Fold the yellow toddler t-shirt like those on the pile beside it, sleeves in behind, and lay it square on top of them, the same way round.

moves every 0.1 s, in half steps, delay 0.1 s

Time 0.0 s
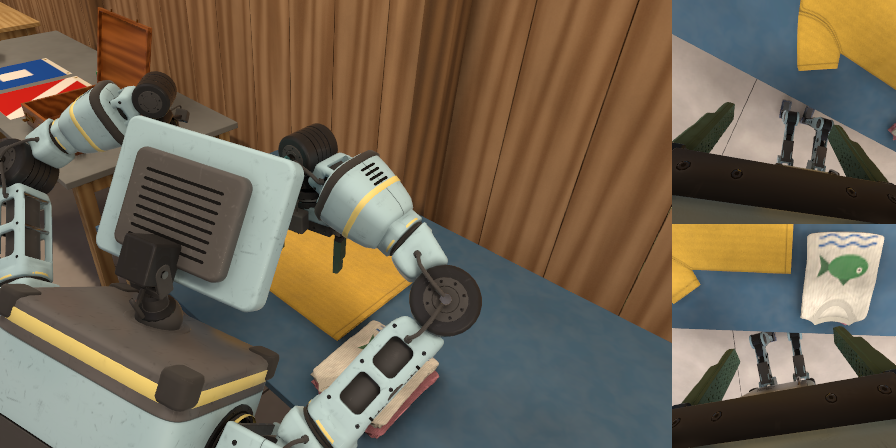C536 R492651433500600501588501453110e542630383 L419652483500600499588500453110e351634474

hold
B503502496
B511508487
B521516475
B531523465
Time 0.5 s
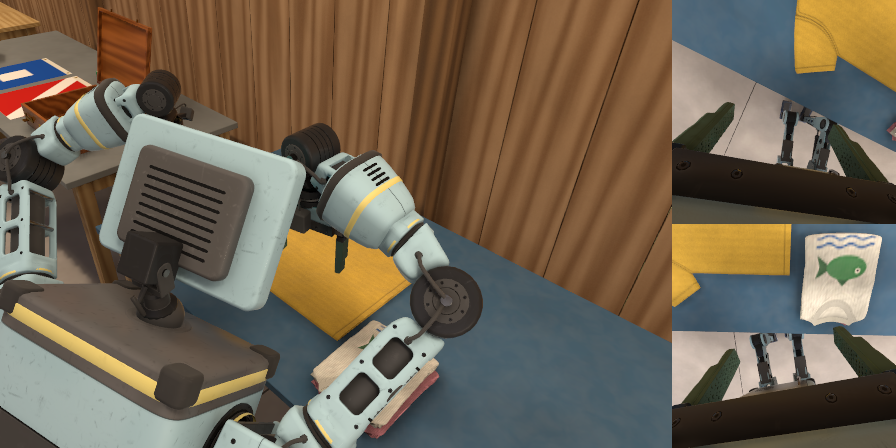C536 R494651434500600501587501450110e542630384 L422652486500600500587500450110e353634477

B537527457
B540528453
B541528453
B537526457
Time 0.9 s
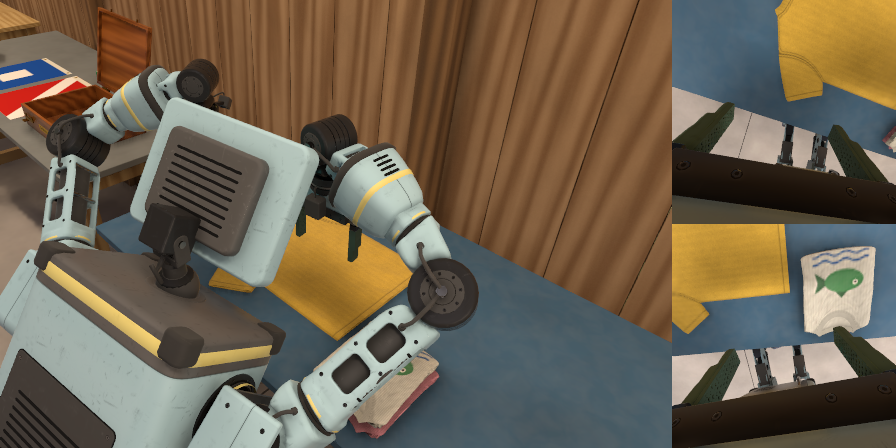C536 R502651444500600501579500439110e543630387 L437653505500600499580500439110e367634503

B532523463
B523517472
B512509484
hold
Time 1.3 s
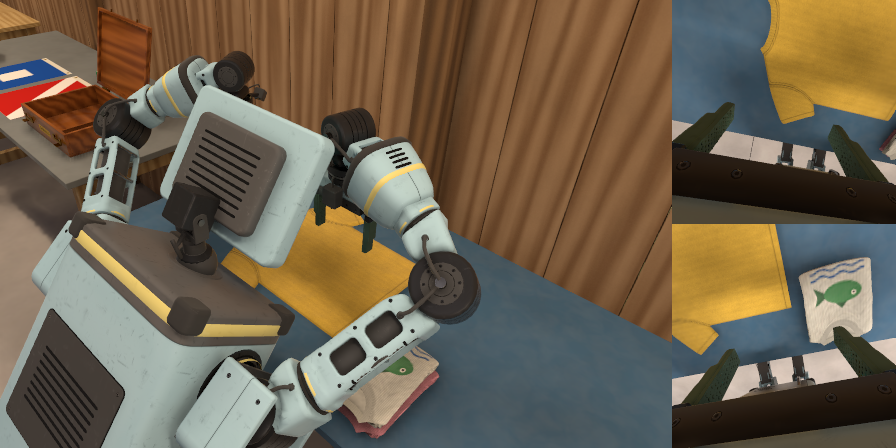C536 R509652452500600500573500431110e544630390 L451653518499600499573500432110e382634526

hold
hold
hold
hold
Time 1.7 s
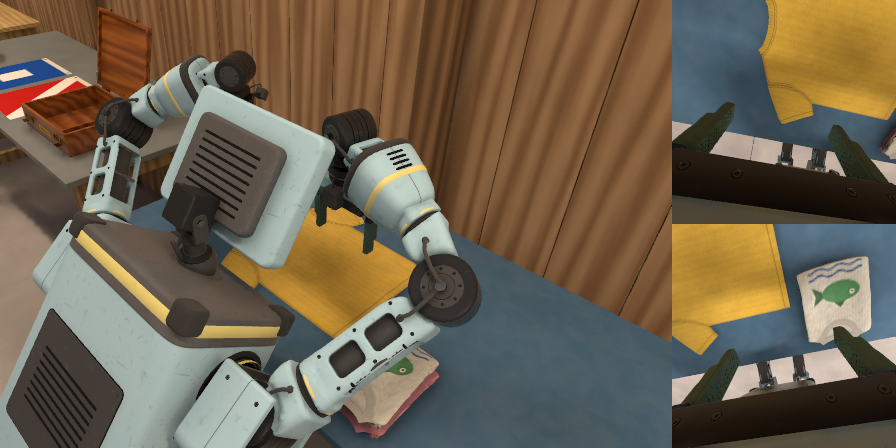C536 R509651450500600501573501431110e544630389 L451652517500600499573500431110e383634527

hold
hold
R500504500500508500460 L497504495500508500460
R500510500500514500460 L494508490500514500460
R498512500500518500460 L493512486500518500460
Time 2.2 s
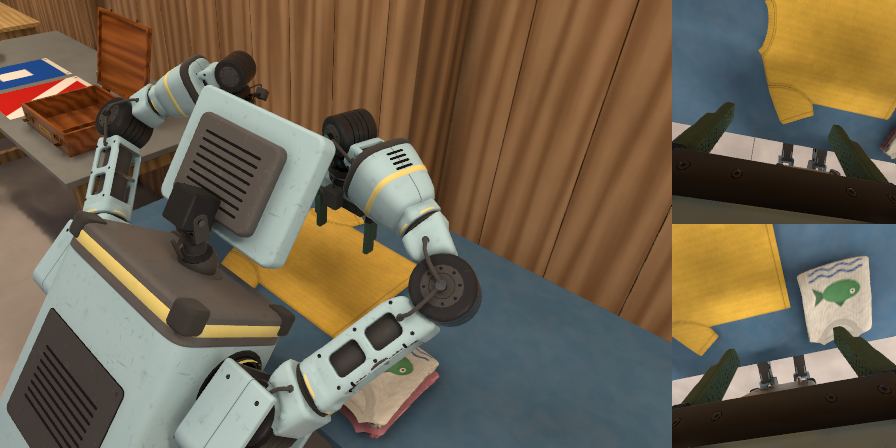C536 R509652450500600501571500429105e544630389 L451653517500600499571500430105e383634527

R498512500500522500460 L494514484500522500460
R500516500500524500460 L492514484500524500464
R500518502500526500473 L490516483500526500500
R498520501500528500500 L488520481500528500500
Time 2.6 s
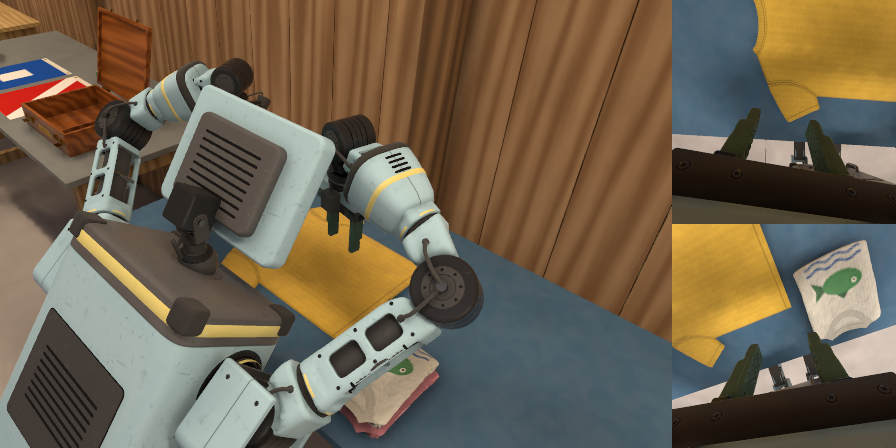C536 R509655450500600501559500419047e544630388 L449656514500600500559500419047e382636528

R498522500500528500500 L489524479500530500500
R500526500500530500500 L489524479500532500500
R500528500500532500500e510516502 L489526479500532500500e486512505
R498530500500534500500 L489530479500534500500
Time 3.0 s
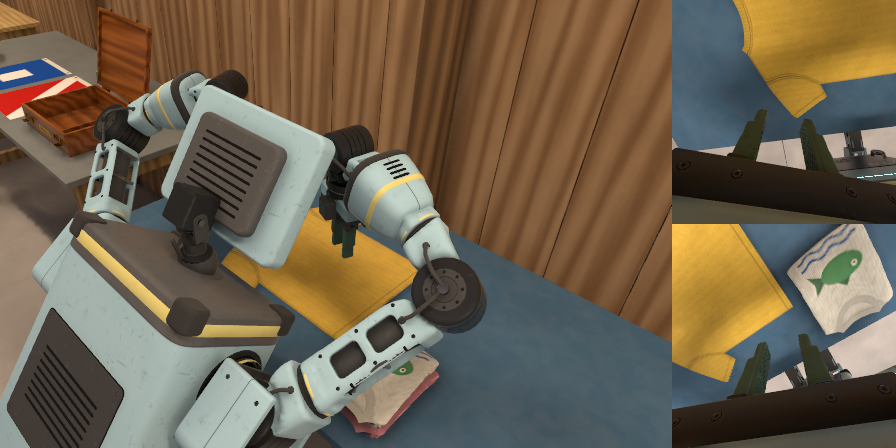C536 R508660451500600501539500408034e545631387 L447661509500600500539500408040e380640530

R498532501500534500500 L489532479500534500500
R498534501500534500500 L487534478500534500500
R498536500500534502500e510516500 L487534478500534500500
R500538500500534502500e513524505 L489536479500534500500
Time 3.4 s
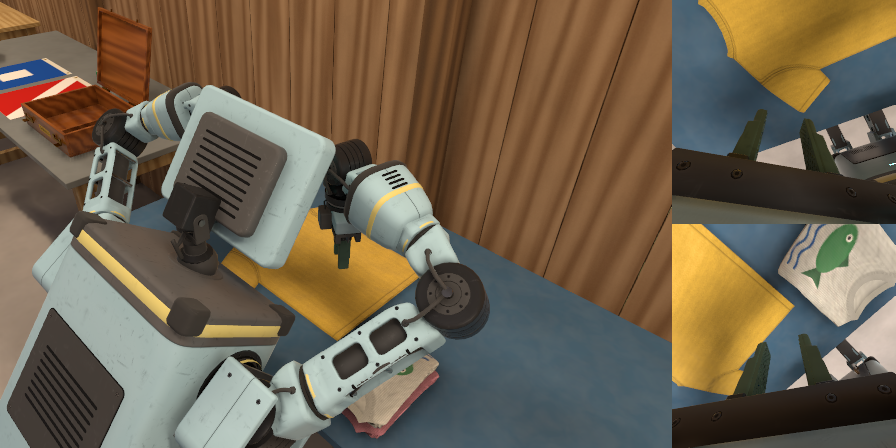C536 R508667451500600500514500401034e547633387 L444668504500600500513500401040e378643531

R500540500500534500500e512522503 L491540479500534500500
R498540500500532500500 L491540479500534500500
R498540500500532500500 L490540481500532500500
R498542500500532500500e509520504 L492542482500532500500
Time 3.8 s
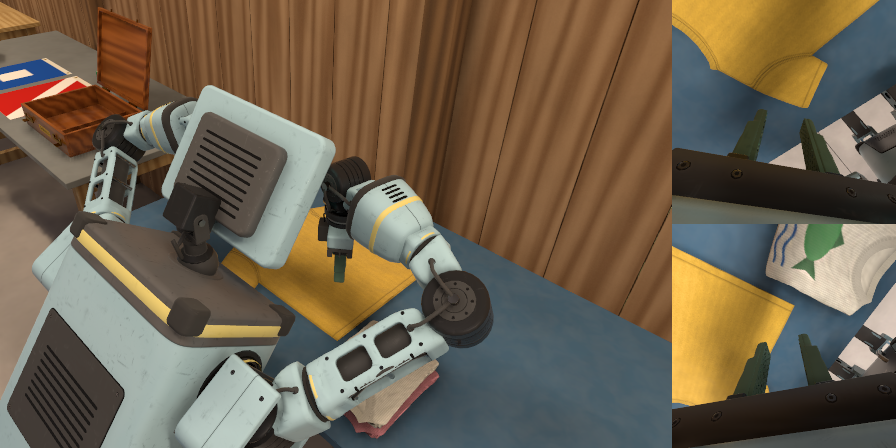C536 R508676451500600500488500401034e549638388 L442676500500600500487500401040e376648533

R500544500500530500500e512530509 L494542484500530500500
R500544502500528500500 L493542486500528500500
R500542500500526500500 L493542486500526500500
R498542500500526500500 L493542486500524500500e500514502
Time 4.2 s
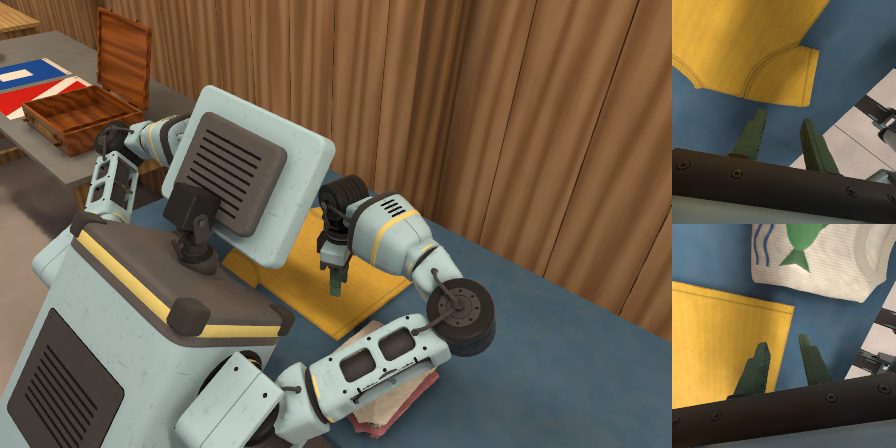C536 R508686451500600500465500406034e552643389 L440686496500600500464500407040e376652534

R498542500500524500500 L495542488500524500500e497516503
R500542500500522500500 L496542491500522500500e499518504
R500542502500520500500 L496542491500520502500
R498542500500518500500 L496542491500518500500
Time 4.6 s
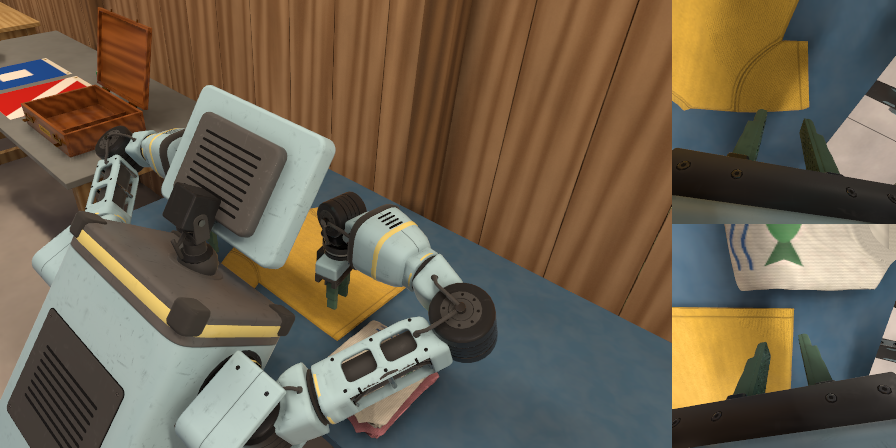C536 R508695451500600500448500414034e553645389 L439695494500600500448500414040e375656535

R500540500500516500500 L498540491500516500500
R500538500500514500500 L498538493500514500500
R500536500500512500500 L499534496500514500500
R500532500500512500500 L499532498500512500500
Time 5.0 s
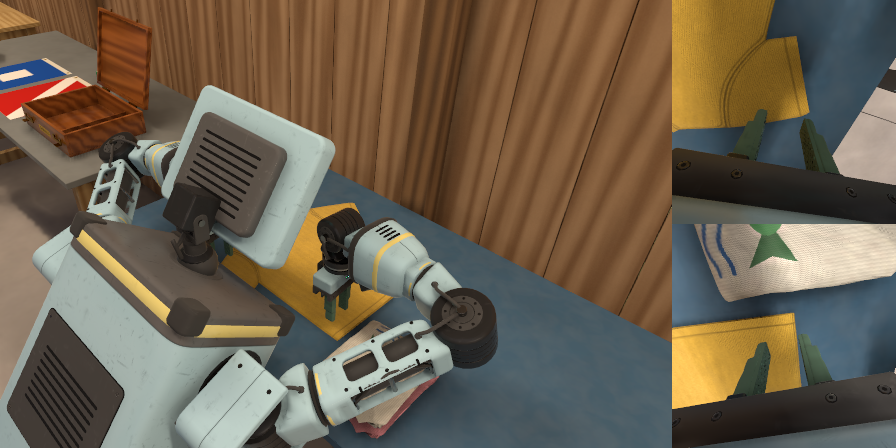C536 R507704451500600500438500422034e554649390 L438704492500600500438500422040e376661536

R498528500500510500500 L497530495500510500500
R498526500500508500500 L499524496500508500500
R500520500500508500500e500500502 L500520498500506500500
R500512500e500498500 L500512498
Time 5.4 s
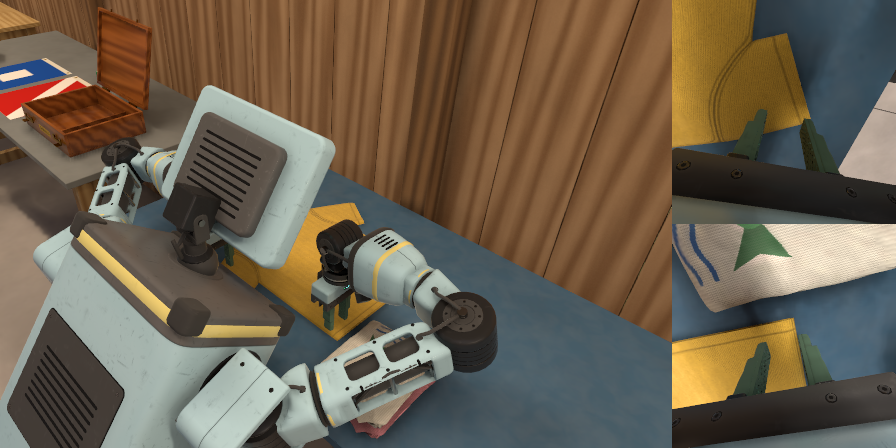C536 R507711451500600500432500427034e555652390 L438711491500600500432500427040e376664537

hold
hold
hold
R502504500 L498504501
R504510501 L498510501
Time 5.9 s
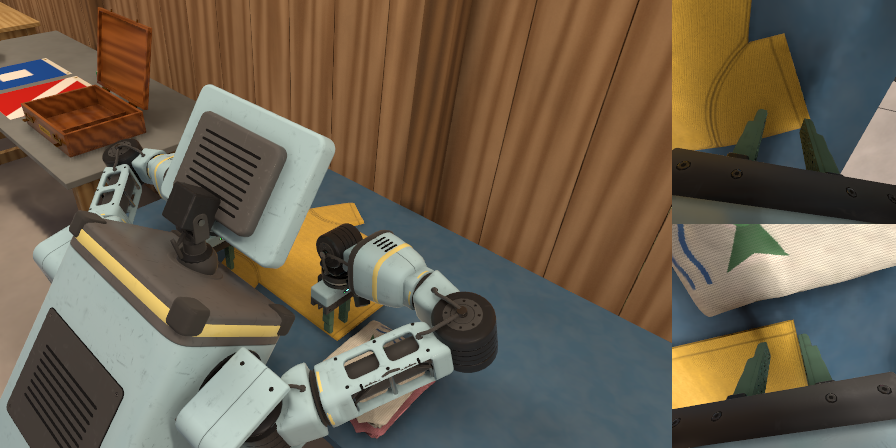C536 R507712451500600500430500428034e555652390 L438712491500600500431500428040e376665537

R503516503 L498514501
R503516503 L499516504
R503514503 L499514504
R502510500 L500508500
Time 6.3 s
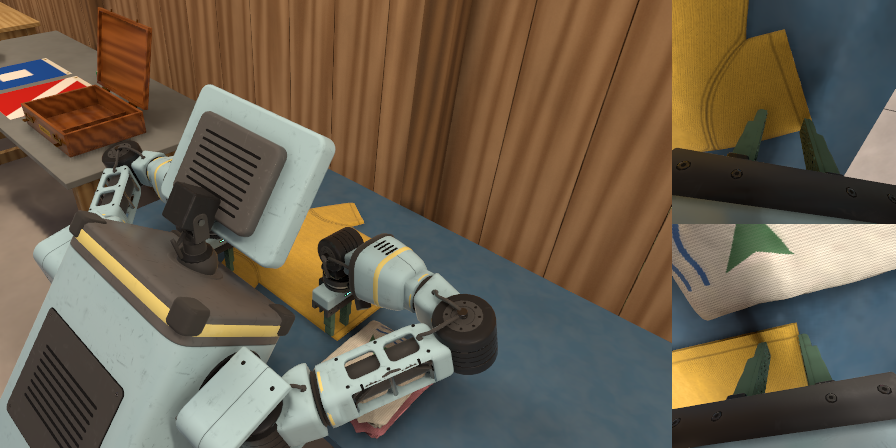C536 R508715452500600500430500428034e555654391 L437715491500600500431500428040e375667537

R500506500 L500504500
R500504500 L500504500
R500506500 L500506500
R500506500
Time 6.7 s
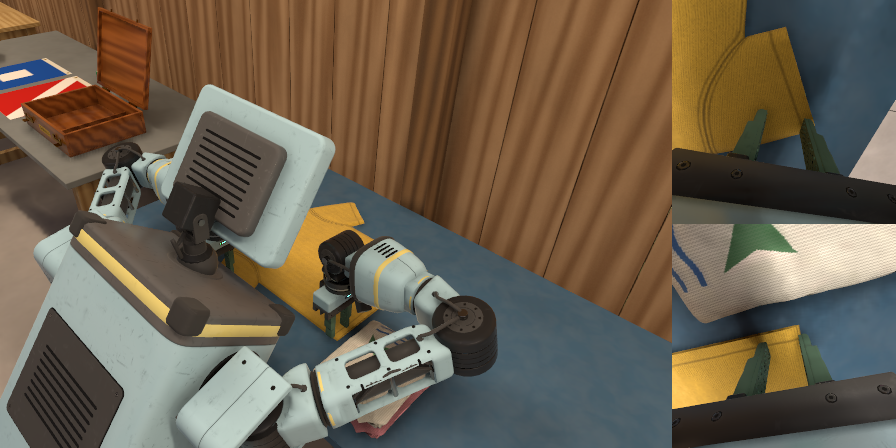C536 R508717452500600500430500428034e555654391 L437716491500600500431500428040e375668537

R500506500 L500504500
R500506500 L502506500
L502506500
hold
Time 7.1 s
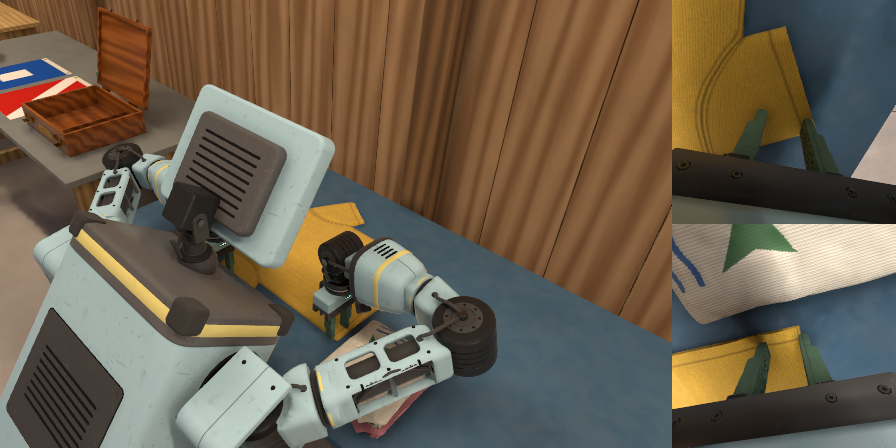C536 R508717452500600500430500428034e555655391 L437718491500600500431500428040e375668537

L500502502
hold
L500502500
hold
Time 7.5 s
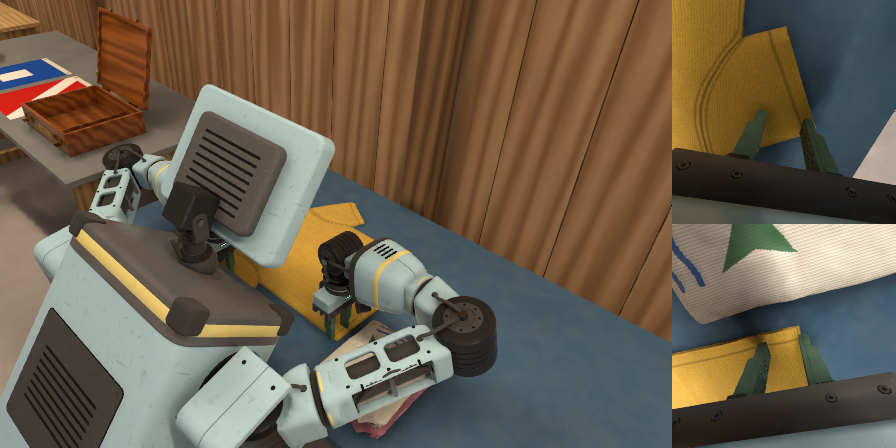C536 R508717452500600500430501428034e555655391 L437718491500600500431500428040e375668537

hold
hold
L502502500
L501504502
hold
R500506500
L502506500
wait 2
L500506502500500500500
R500506500500500502497 L501504502500500500497
hold
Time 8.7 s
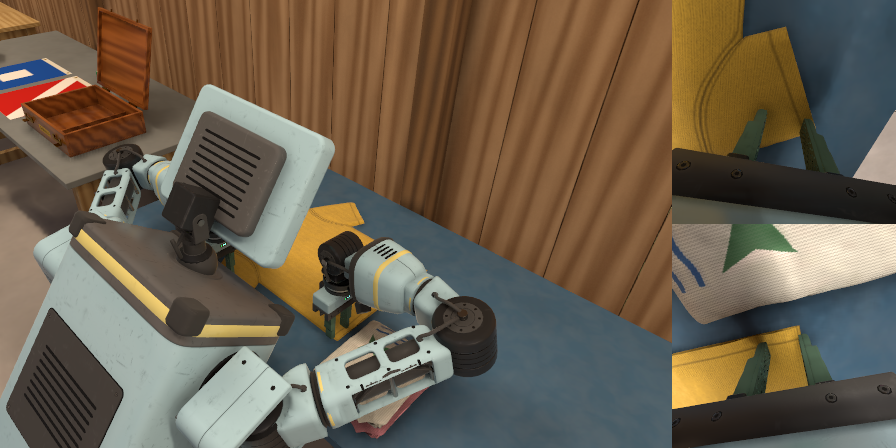C536 R508717452501600501430501428034e555655391 L437718491500600500430500428040e375669537

L502506500500500500497
R499506498498498500497 L500506500
L500504500500500500497
R500506498498500501497
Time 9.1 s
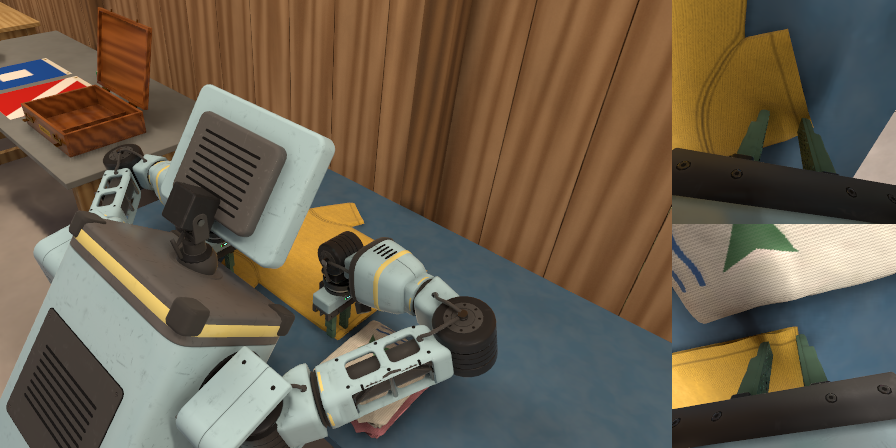C536 R508717452501600501431501428029e555655391 L437718491500600500430499428032e375669538

L500504502500500500497
R500506498500500502497
L500506500500500500497
R499506498498500501497
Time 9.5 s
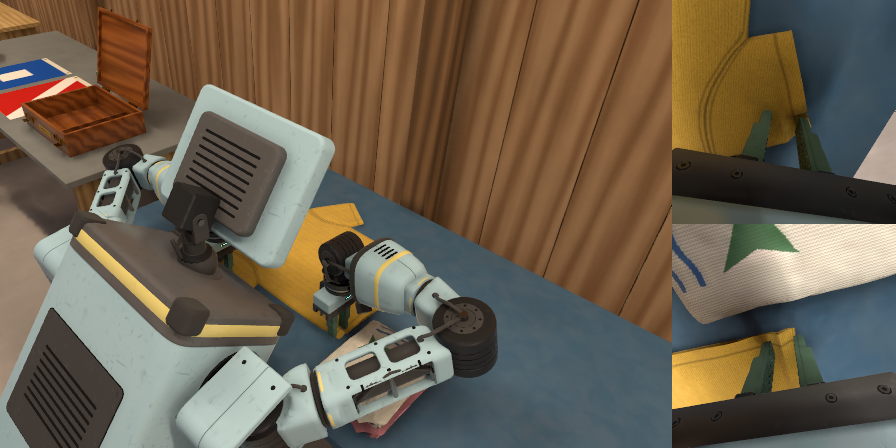C536 R509717452500600501431501428024e555655391 L437718491500600499430499428027e375669537

L500504500500500500497
R500506500498500500497
L500506500502500500497
R500506498500500502497
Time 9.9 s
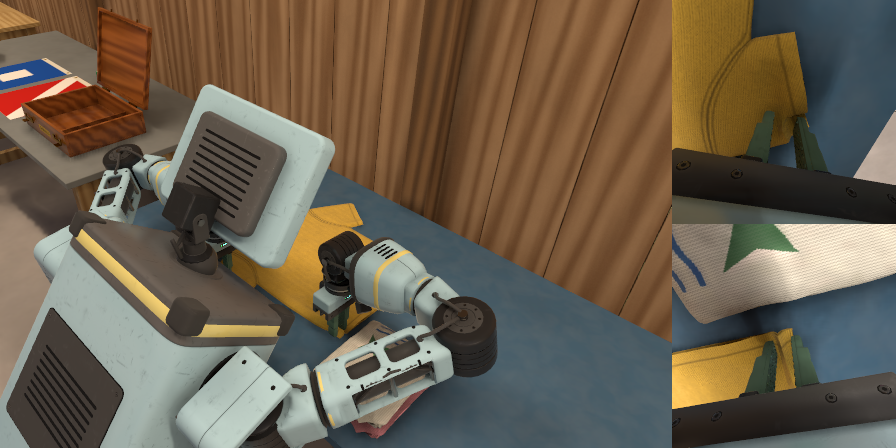C536 R508717452501600500431501428018e555655391 L437718491500600500430500428021e375669537

R500506498500500502500 L500504502500500500497
R499506498498500500497
R498506500498500500500 L502506500500498500497
R500506500498500501497
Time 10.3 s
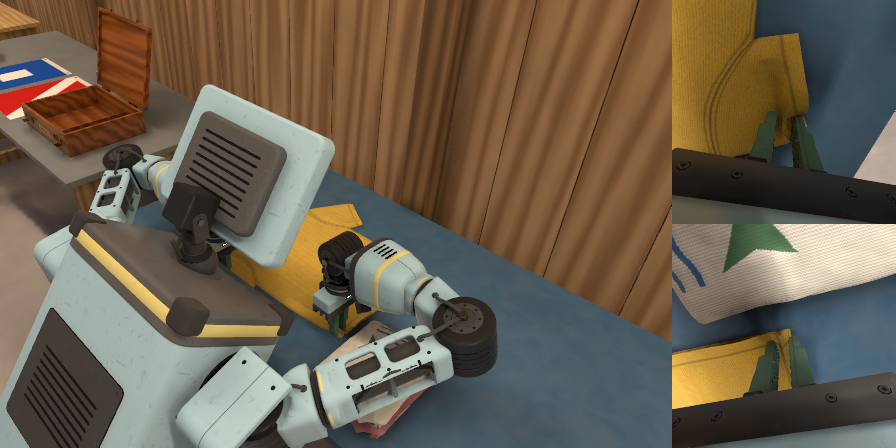C536 R508717452501600501431501428013e555655391 L437718491500600500430500428016e375669537

L500504500500500500497
R500506498500500500497
L500506502500500500497
R500506498500500502497
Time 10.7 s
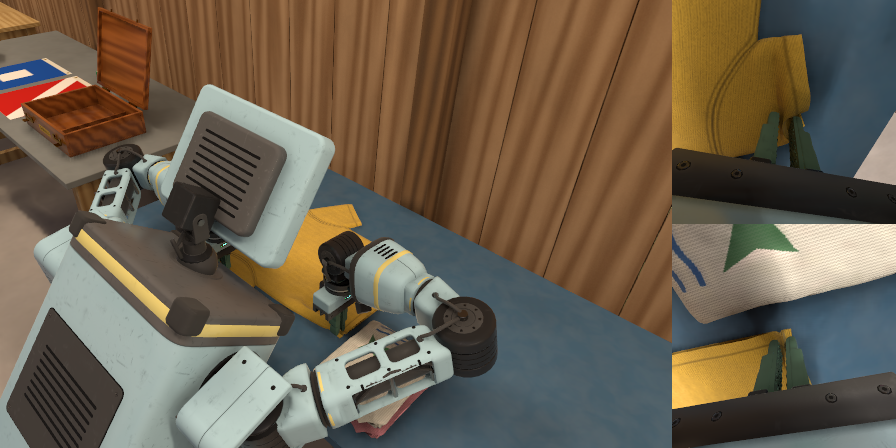C536 R508717452500600501431501428007e555655391 L438718491500600500430500428011e375669538

R500506498498500501500 L500504500500500500497
hold
L500506500500500500497
hold
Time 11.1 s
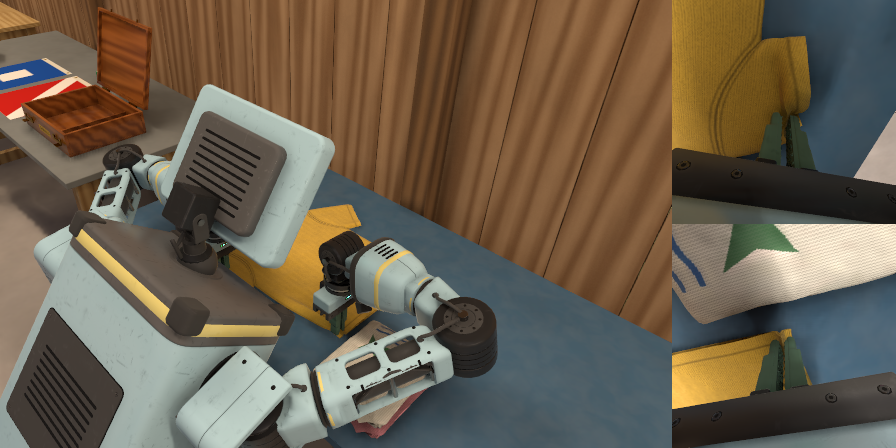C536 R508717452500600500431500428004e555655391 L438718491500600500430500428004e375669538

R500506500500500500507 L500504500
hold
R500506500500500500507
L500506500500500502507
hold
L500504500500500500500
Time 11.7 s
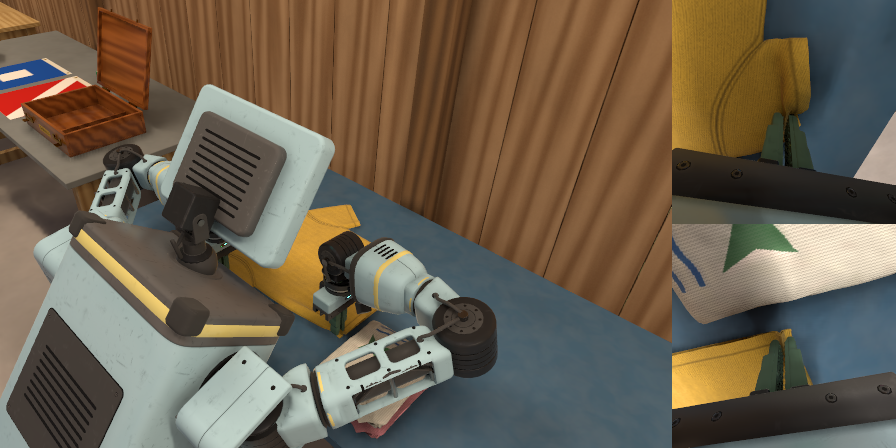C536 R508717452500600501430501428005e555655391 L438718491500600500430500428004e375669538

hold
hold
R500504500496500501500 L501496502
R500502500495500503500 L501488502498500501500
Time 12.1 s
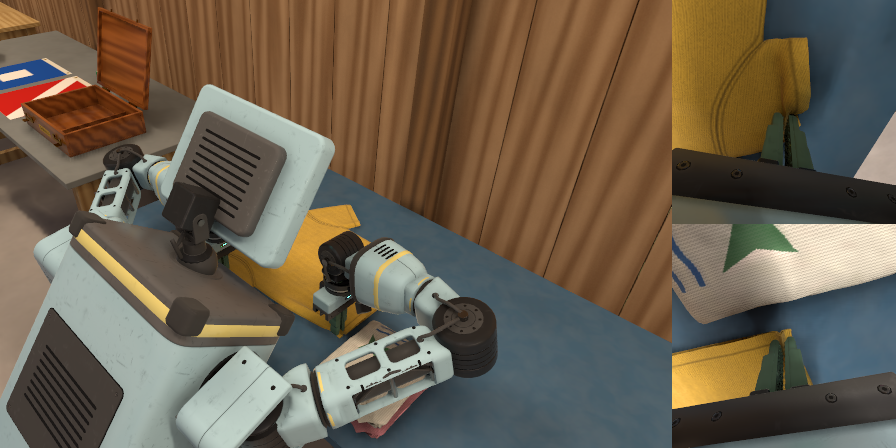C536 R508717452500600500430500428005e555655391 L438718491500600500430500428004e375669538

R500500500495500505500 L503482503497500503500
R500496500 L505478503497500503500
R500494500495500503500 L507474506497500503500
R502492500495500505500 L506472508497500503500
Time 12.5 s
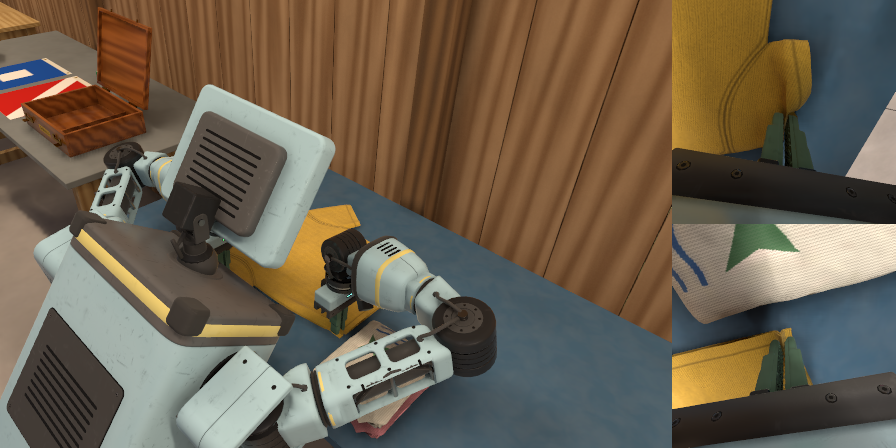C536 R508717452498600497431496428005e555655392 L438714492498600498430497428004e376667537

R501492502495500505500 L508472510497500503500
R501492502495500505500 L510470511495500503500
R501492502495500505500 L511470513495500505500
R503492503495500505500 L515470514495500505500
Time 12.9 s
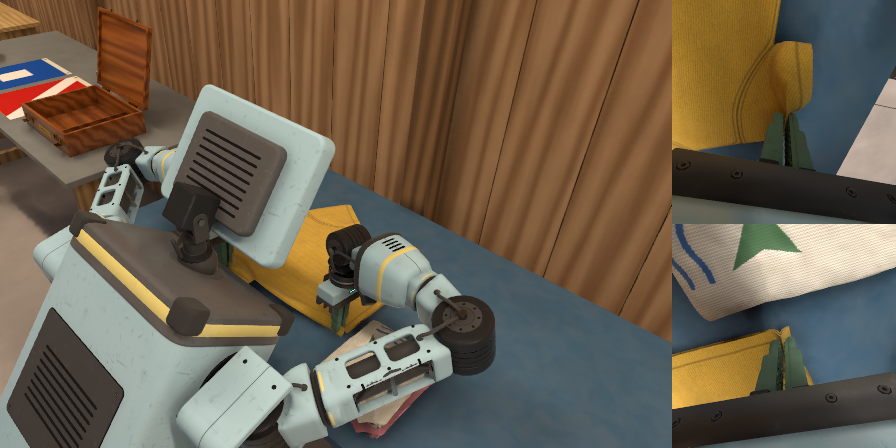C536 R509715452494600493431490429005e555655392 L440707494495600495431493428004e377665537

R505490503494500507500 L517470516497500505500
R505490505494500507500 L518470521497498505500
R505492505494500507500 L522472522495500505500
R505492505492500506500 L523474524495500505500
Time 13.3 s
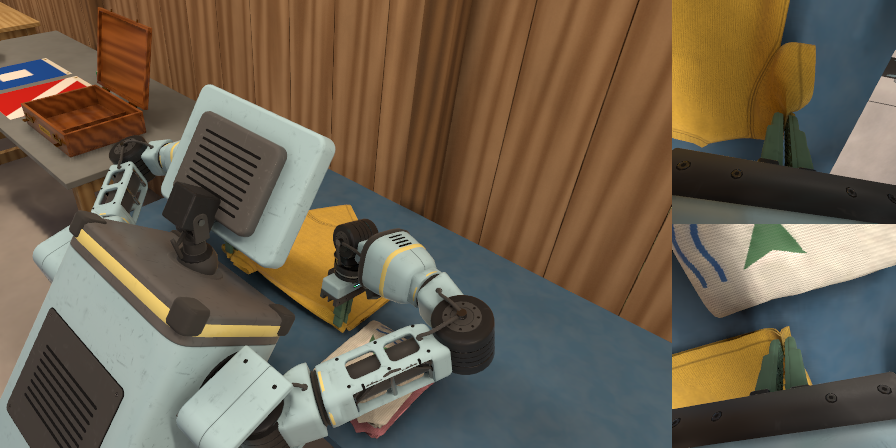C536 R510713453489599489431484429005e555656393 L444700498491599491431488428004e381663537

R507492506492500506500 L525478526495500505500
R506492508492500506500 L526480529495500505500e519488498
R506492508492500506500 L528482529495500505500e519480496
R506494508492500506500 L530484530495500505500e520474494
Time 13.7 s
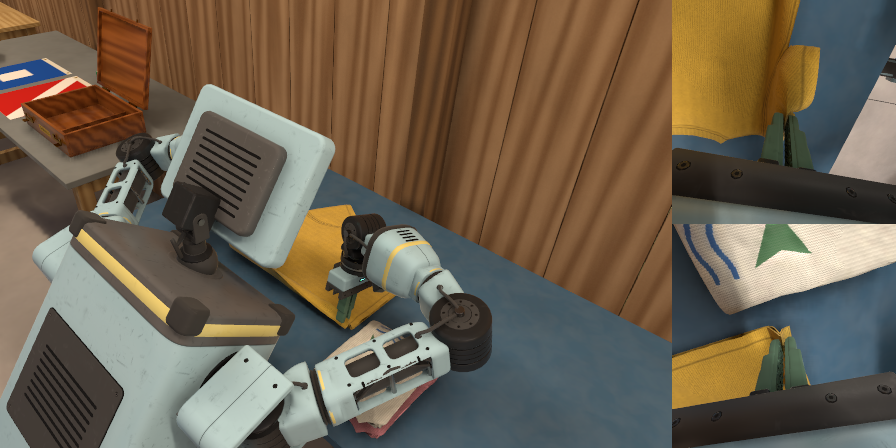C536 R511711455484597483432476430005e555656395 L450695504487598487432482429004e386661537

R508496508492500506500 L531490532495500505500e524482495
R510496511494500507500 L531492532494500507500e532494497
R510496511494500507500 L531496532494500507500e532488495
R510498511492500508500 L531500532495500505500e526484494
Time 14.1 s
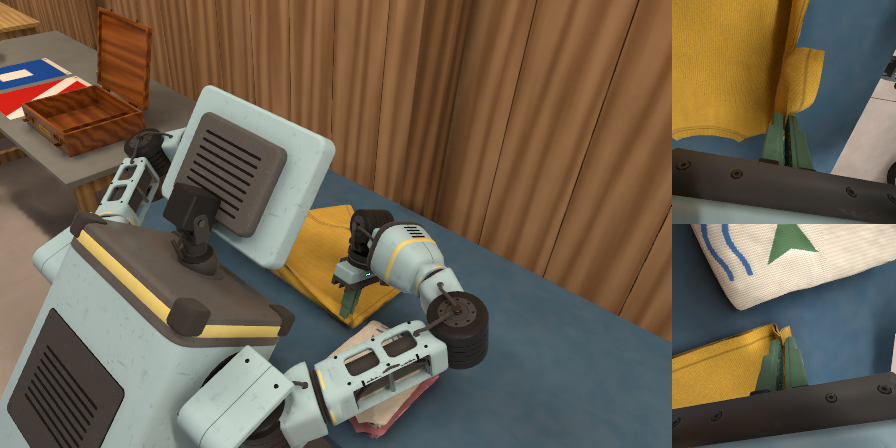C536 R513710457479595478434469432005e554658397 L457693511482597482433475430004e391657536

R508500510492500508500 L531504532495500505500e530492495
R508502508492500506500 L531508532495500505500e534500496
R510500509492500506500 L529512532495500505500e534494494
R510502509492500506500 L527514531495500505500e533488491
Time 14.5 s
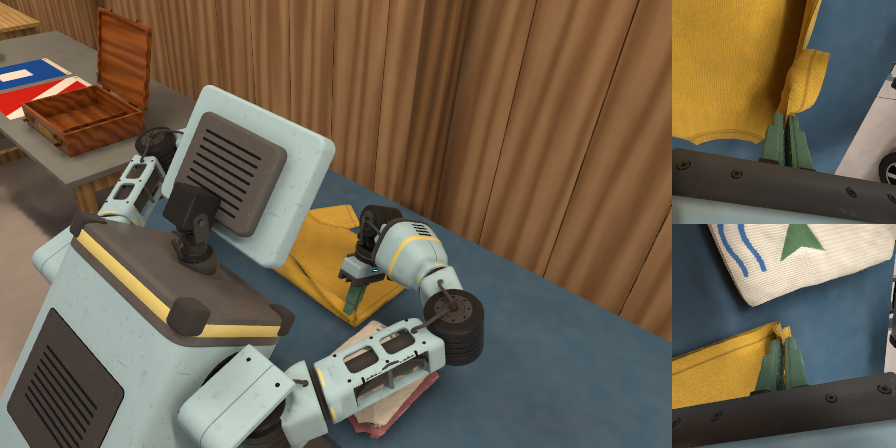C536 R515710459473592472436461434005e553659400 L464694518479595478434469432004e398655535

R508504510492500506500 L528516529495500505500
R506504508492500506500 L526520527495500505500
R506504508494500507500 L525524524495500505500e537502492
R508504508495500505500 L523524524497500505500e531494489
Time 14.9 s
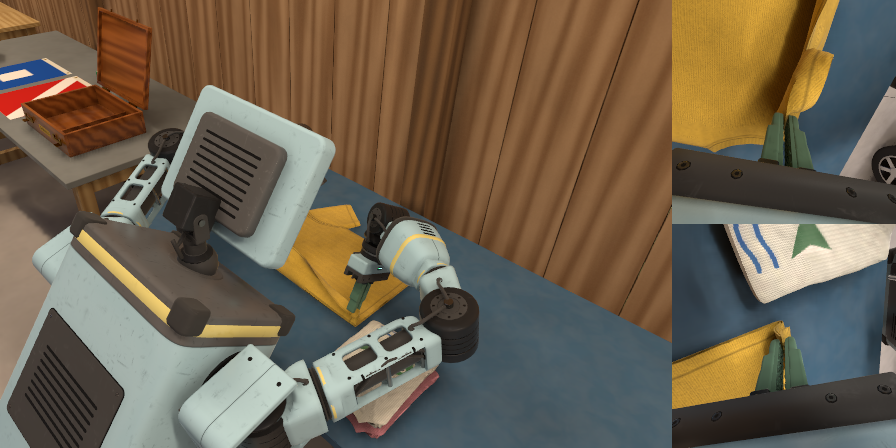C536 R517710461468589467438454436005e552661403 L470698525475593473435463433004e406655533

R507506506495500505500 L520524521497500505500e531502491
R505506505494500507500 L518526519495500505500
R505508505492500506500 L517528516
R505506505495500505500 L513526513497500503500
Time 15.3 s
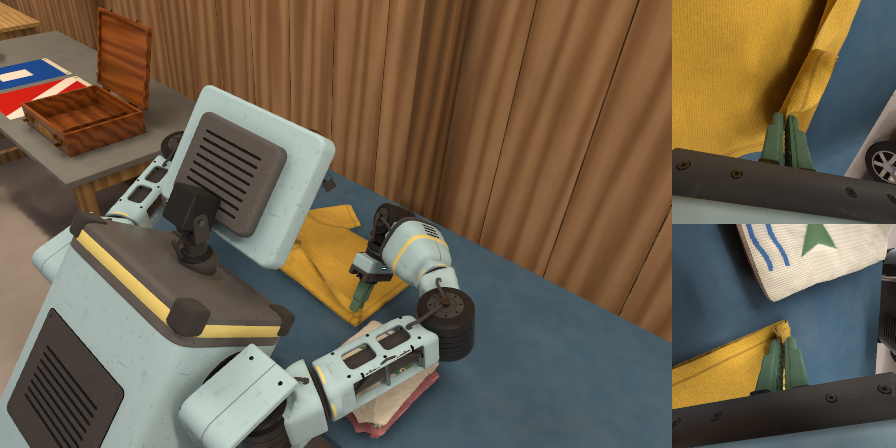C536 R518711462464586463440449438005e552663406 L474704529471591470437458434004e413656532

R503506505495500503500 L511526513497500503500
R503506505495500503500 L510526511497500503500
R503506503497500503500 L508524508497500503500
R503506503497500503500 L506522508497500503500
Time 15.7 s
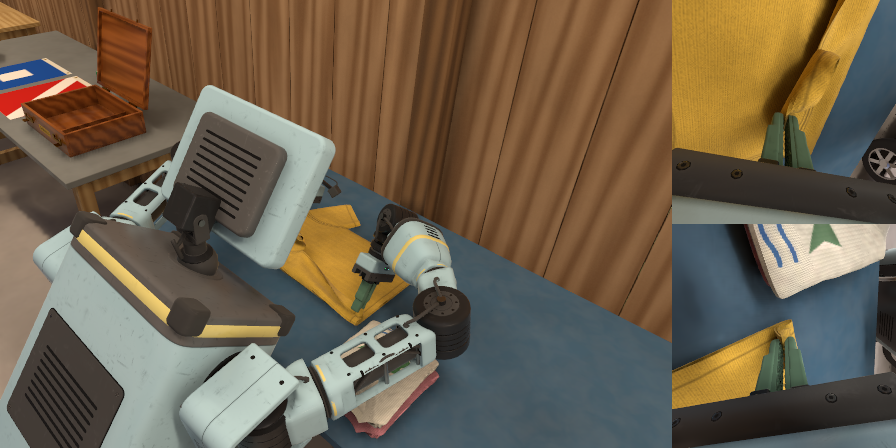C536 R519713463462583460442445440005e551665408 L477709532469590468438455435004e418660531

R503504503497500503500 L505520505
R501504502497500503500 L505516505498500501500
L503510503
hold
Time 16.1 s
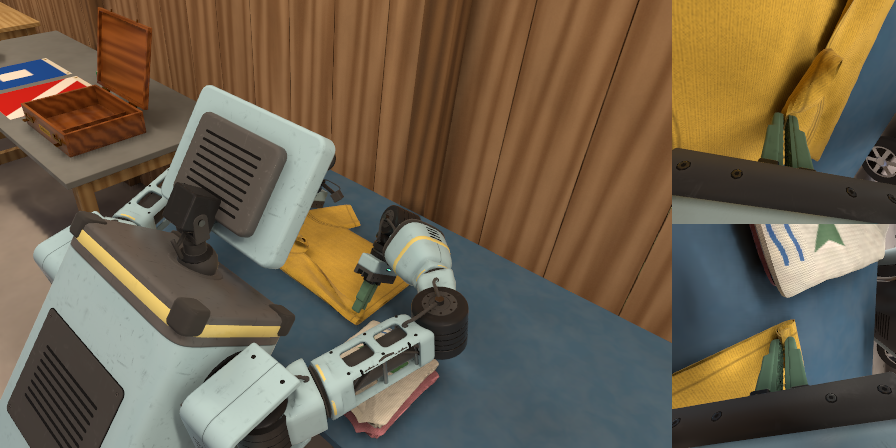C536 R519714463460582458443442441005e550667410 L478713533468588466439453436004e421663530

hold
R500500500500500500515 L500498500500500500520
R502498500 L501498502
R503498503500498498500 L503498503
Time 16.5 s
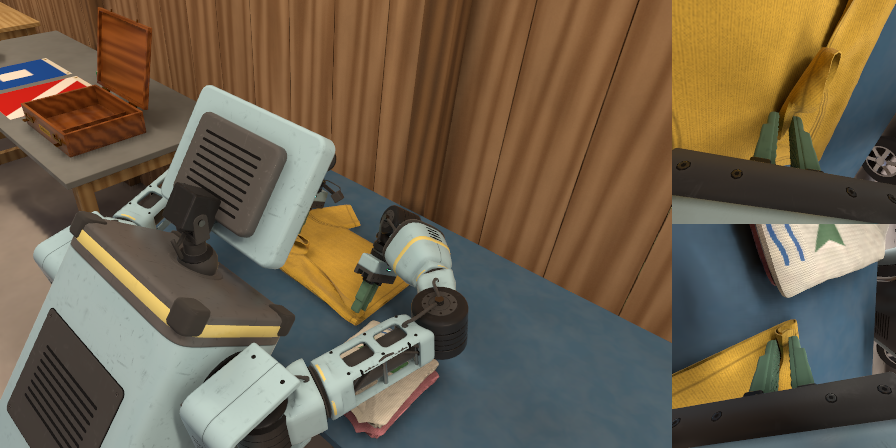C536 R520714463460582458443442441019e550667410 L478713533467588466439453436021e422664530

R503498503 L503498503502500499500
R503498503503500497500 L505500503
R505498505 L505500503502500499500
R506500508505500497500 L507500506503500497500
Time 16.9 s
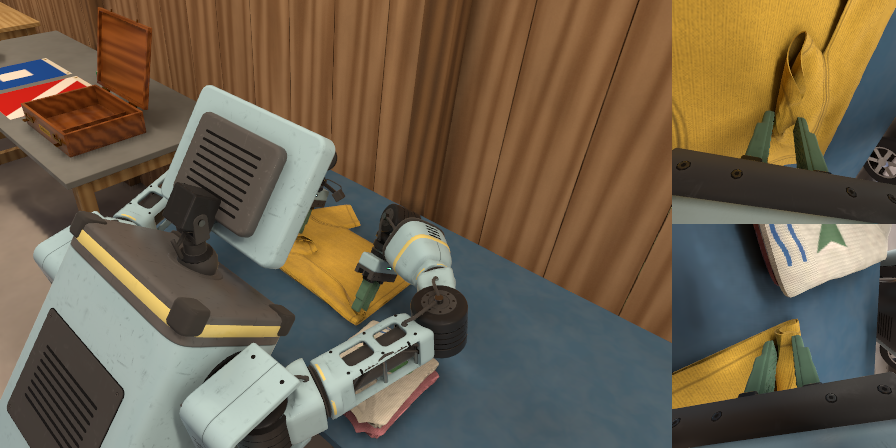C536 R520713464462583459442444440020e550666410 L479713534468589467438454436024e422663529

R508502510505500495500 L510500509503500497500
R510500511506500493500 L512500511503500495500
R512500511506500493500 L514500512505500495500
R513500513508500494500 L515500514507500496500
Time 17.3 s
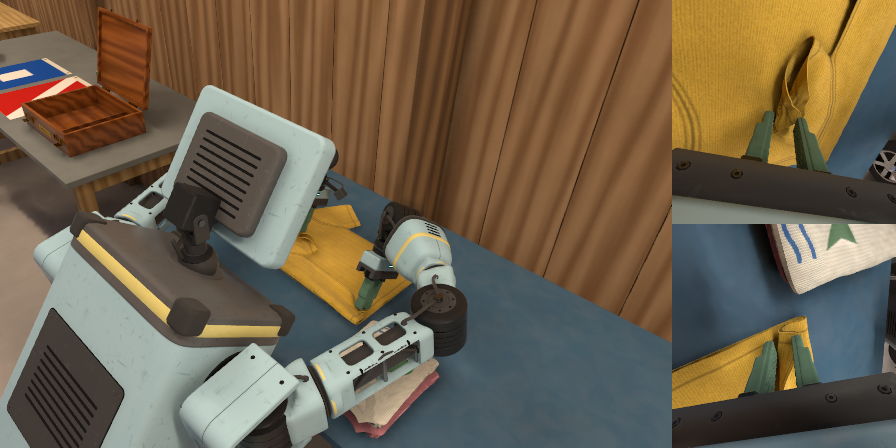C536 R522713466465586463440449438020e550665410 L481713536471591470437458435024e423663529

R517502516510500492500 L519500515508500494500e508488492
R518502519511500490500 L519500517508500492500e507492496
R518500519511500490500e498484501 L519498517508500492500e507498496
R516500520511500490500 L517500516508500492500e507494498
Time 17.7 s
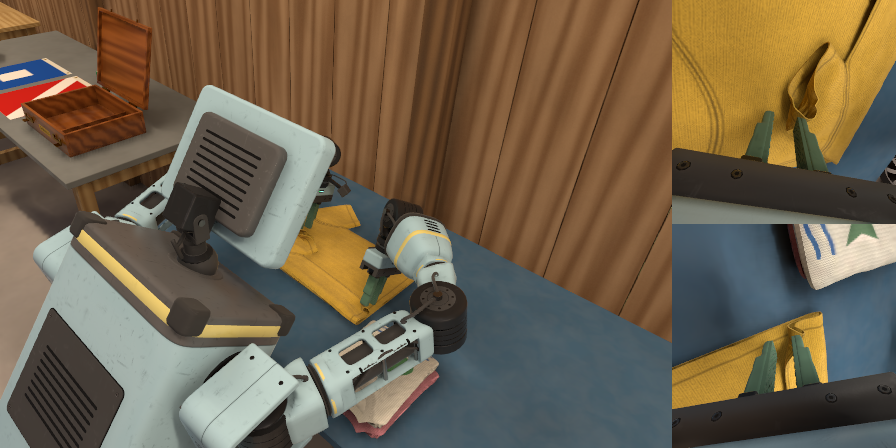C536 R526713470471590469437457435020e549664410 L485713539476594475435465433024e425662528

R518496521513500489500 L517498516508500492500e503492497
R520494519513500487500 L517494516511500490500
R522488522514500485500 L518488519513500489500
R521482524516500485500 L516482518513500487500
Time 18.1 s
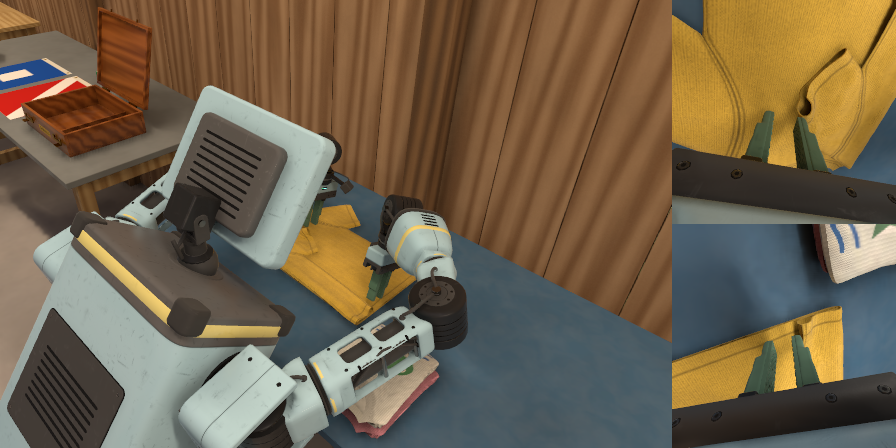C536 R530712474479595477434469432020e549661410 L489712543482597482433475430024e426661527

R523480526515500487500 L516480518512500486500
R525478526513500487500 L516478518511500488500
R526476529513500489500 L517478516511500490500
R526474529511500490500 L515474516510500492500
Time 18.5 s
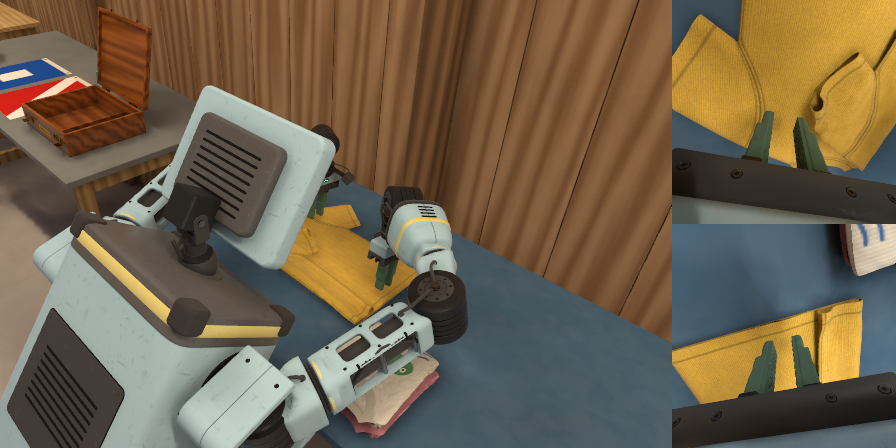C536 R535708480489599488432484429020e548657410 L493708547491599491431487429024e424658527

R526470527511500490500 L513470515508500494500
R526468527511500490500 L511466515508500494500
R526468529508500492500 L511466515508500494500
R524468528508500492500 L511468513506500493500
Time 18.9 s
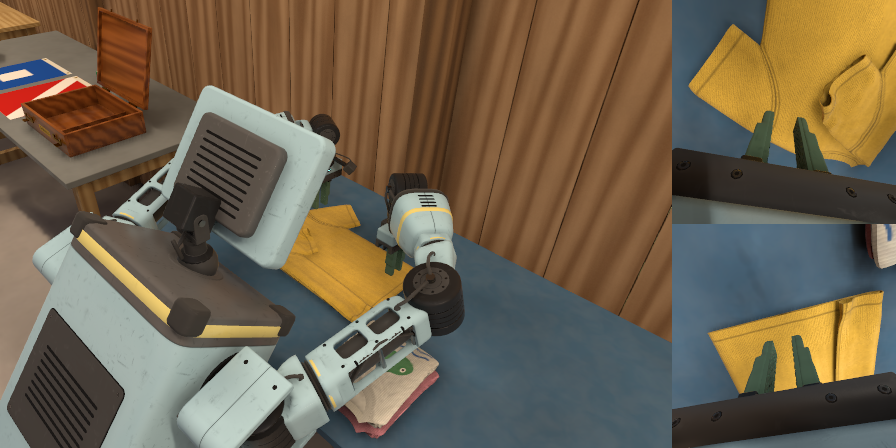C536 R541701486496600496431494428020e546654411 L496701550497600497431495428024e425655526

R523470524508500494500 L509472513505500495500
R513482513 L504482507503500497500
R505496503500500498500
hold
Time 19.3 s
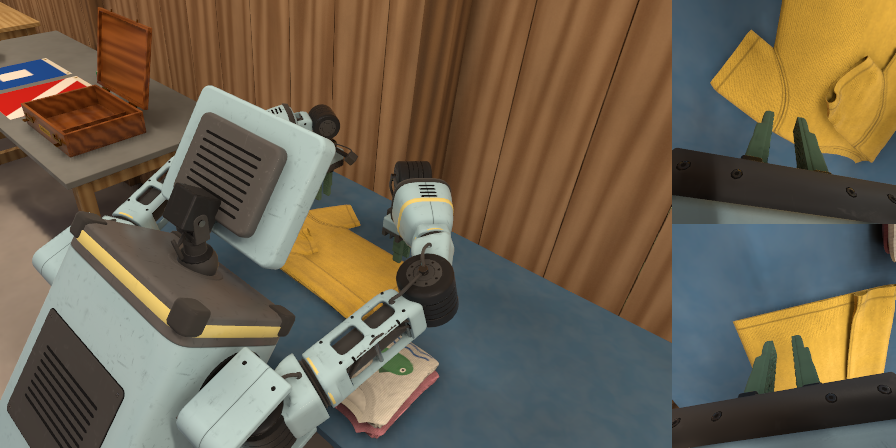C536 R545696490500600500431499428020e544652414 L497696552500600500431500428024e426653525

hold
B501500500
B509500500
B523500500
R503504505 B533500500
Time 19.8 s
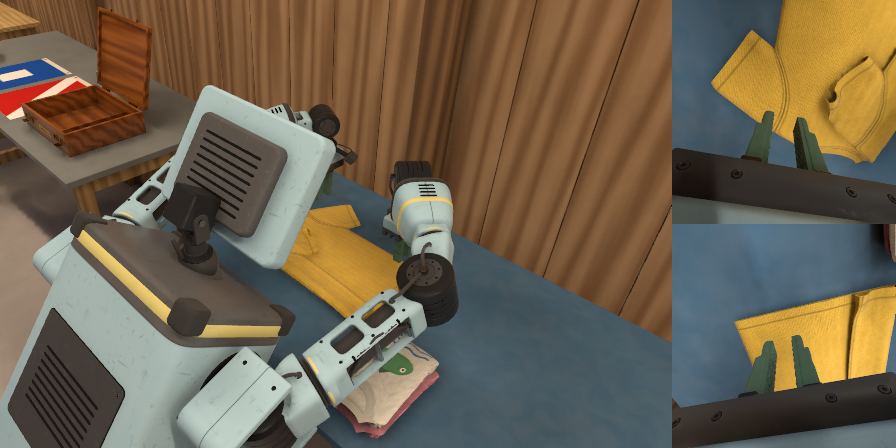C536 R546695491501600500431500428020e544652415 L498695553500600500431500428024e426653526

B533500500
B522500500
hold
hold
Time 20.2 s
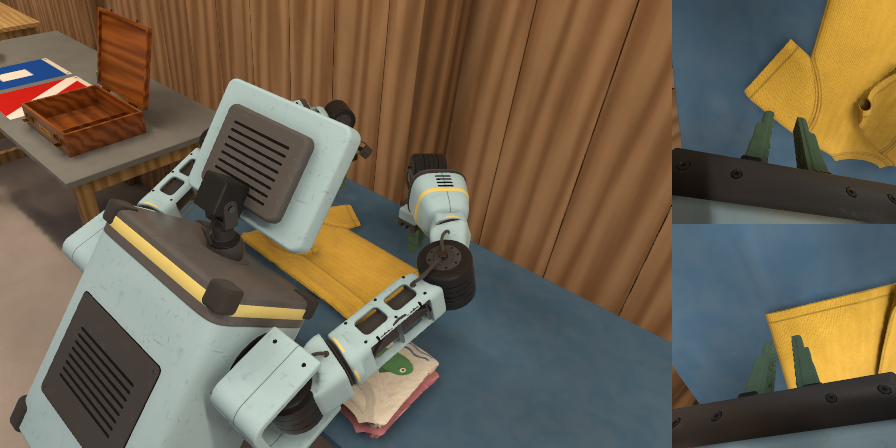C536 R556697501500600499431499428020e553652424 L507697563500600499431499428024e435653535

hold
hold
hold
hold
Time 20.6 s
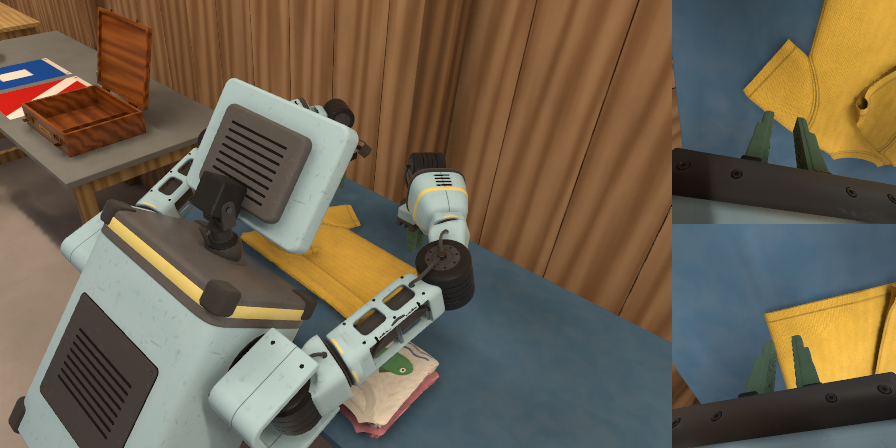C536 R555696500500600499431500428020e553652424 L507696562500600500431500428024e435653535

hold
R500506500500500500510 L501506502500500500511
R502514500 L505514505
R502522500 L508522508
